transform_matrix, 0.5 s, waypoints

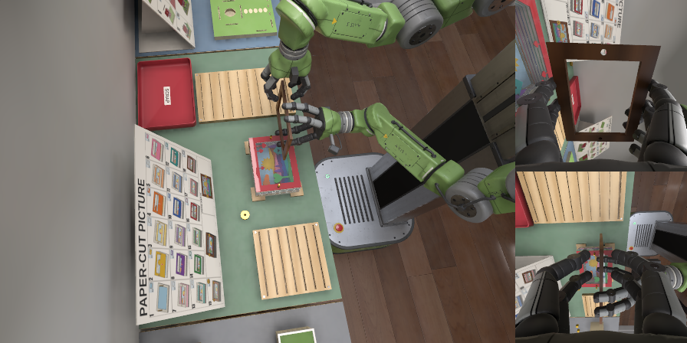R 458 -123 230, 1 0 -100, -100 0 -1, 30, tips 18 -23 146, 18 23 146, -18 23 147, -18 -23 147. L 460 -53 167, 100 -1 2, -2 -1 100, 125, tips 19 73 147, 18 -69 147, -18 -69 147, -18 72 147. Base. Camera 621 342 941, -9 -34 -94, -99 13 5
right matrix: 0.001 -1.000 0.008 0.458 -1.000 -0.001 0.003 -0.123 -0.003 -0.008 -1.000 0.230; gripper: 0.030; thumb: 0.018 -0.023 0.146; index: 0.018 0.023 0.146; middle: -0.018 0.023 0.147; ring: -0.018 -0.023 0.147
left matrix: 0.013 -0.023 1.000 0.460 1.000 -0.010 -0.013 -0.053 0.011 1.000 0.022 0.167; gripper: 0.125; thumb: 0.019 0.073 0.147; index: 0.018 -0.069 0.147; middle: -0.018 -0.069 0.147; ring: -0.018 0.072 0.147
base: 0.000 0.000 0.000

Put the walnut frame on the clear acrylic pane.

right matrix: 0.030 -1.000 -0.002 0.460 -1.000 -0.030 0.001 -0.171 -0.001 0.002 -1.000 0.230; thumb: 0.019 -0.024 0.146; index: 0.018 0.025 0.146; middle: -0.018 0.025 0.147; ring: -0.018 -0.024 0.147
left matrix: 0.009 0.115 0.993 0.462 1.000 -0.004 -0.008 -0.042 0.003 0.993 -0.115 0.165; gripper: 0.110; thumb: 0.019 0.055 0.151; index: 0.018 -0.039 0.151; middle: -0.018 -0.039 0.151; ring: -0.018 0.042 0.152
